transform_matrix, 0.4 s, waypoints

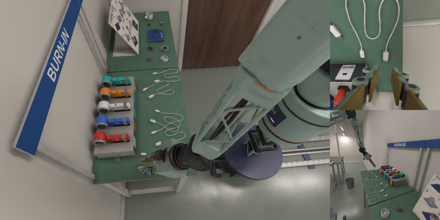R 839 226 96, 57 -14 -81, 23 97 -1, 29. Base. Camera 762 433 892, -4 -52 -85, -100 8 -1
matrix: -0.789 0.229 0.570 0.839 0.182 0.974 -0.138 0.226 -0.587 -0.005 -0.810 0.096; gripper: 0.029
base: 0.000 0.000 0.000

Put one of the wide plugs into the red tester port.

matrix: -0.841 0.164 0.516 0.853 0.140 0.986 -0.086 0.219 -0.523 0.000 -0.853 0.028
